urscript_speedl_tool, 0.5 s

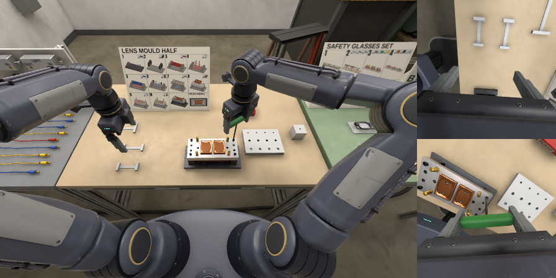R 101 468 390, 0 100 0, 81 0 58, 83. L -278 468 342, 0 100 0, 0 0 100, 106. Base. Head 0 55. Camera 656, 0 82 57, 100 0 0

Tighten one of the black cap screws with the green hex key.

speedl(in_tool([0.000, 0.000, 0.014, 0.00, 0.00, -0.04]), a=5) # right
rq_move(94) # right
speedl(in_tool([0.000, 0.000, 0.000, 0.00, 0.00, 0.00]), a=5) # left
rq_move(9) # left
set_base([0.000, 0.000, 0.000])
set_head([0.00, 0.00])
